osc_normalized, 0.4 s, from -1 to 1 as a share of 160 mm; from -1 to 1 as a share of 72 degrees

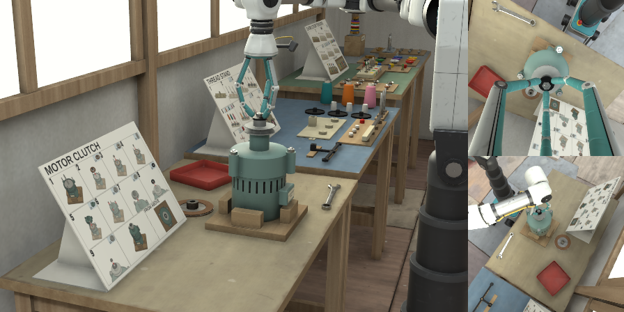R 479 -197 300, 0 0 -100, 12 99 0, 27, tips 0 -19 199, 17 10 200, -17 10 200. Base. Camera 59 1417 696, 28 -91 -29, -96 -29 1

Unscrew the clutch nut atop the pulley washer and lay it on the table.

[0.004, 0.000, 0.001, 0.000, 0.000, 0.026, 0.77, 0.000, 0.015, 0.000, -0.025, -0.016, 0.000, 0.021, -0.020, 0.001, 0.000, 0.000, 0.000]
